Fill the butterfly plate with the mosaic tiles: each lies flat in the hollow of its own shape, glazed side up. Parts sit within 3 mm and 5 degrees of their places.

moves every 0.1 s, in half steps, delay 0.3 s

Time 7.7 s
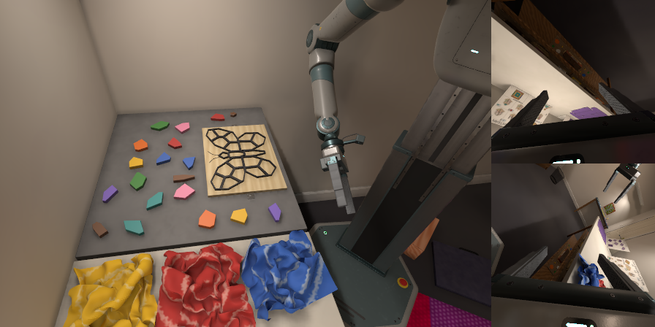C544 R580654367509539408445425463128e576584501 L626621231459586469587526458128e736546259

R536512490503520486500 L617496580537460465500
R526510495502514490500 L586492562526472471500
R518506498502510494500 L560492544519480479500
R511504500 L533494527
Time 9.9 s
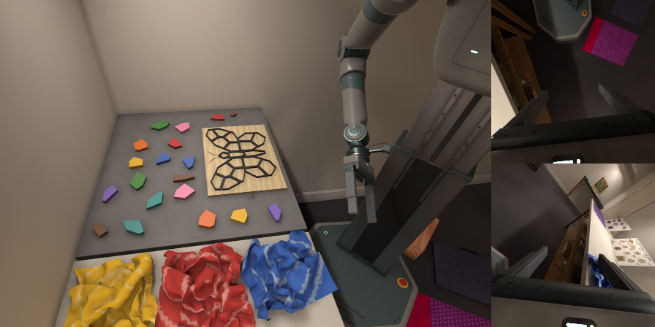C544 R591659364492541409428434477128e603589499 L662625255500600500600500508128e743535261

B489489429
B488489426
B488489426
B489490430
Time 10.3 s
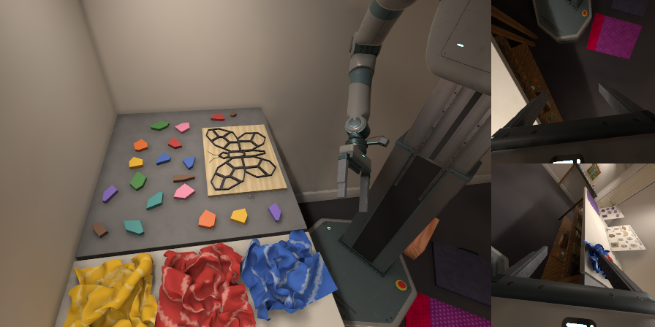C544 R587659378479541411426434488128e619589509 L640625259500600501600500493128e721535252

L501498503 B490491437
B492492447
B494493459
B496496473
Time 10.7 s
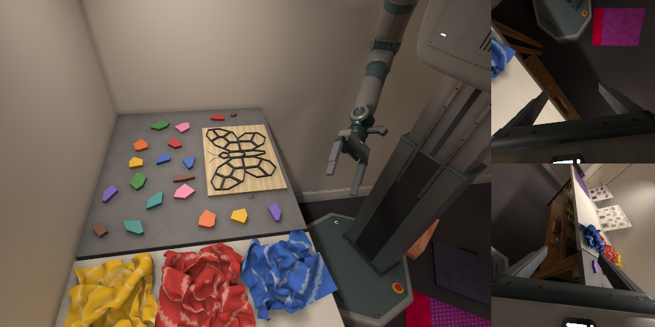C544 R584659398460541418425434504128e643589519 L611625270500600500596500471128e689535246

B498498487
B501498490
B503496481
B505493466
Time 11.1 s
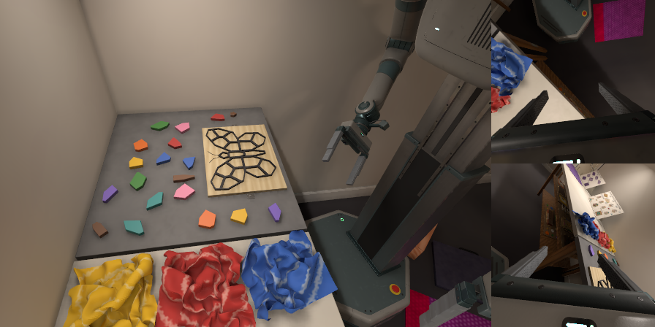C544 R584659409450541424426434514128e659589522 L595624280500600500591500460128e669535246

R496500505498500499500 B507490453
B509488442
B510486433
B511485427
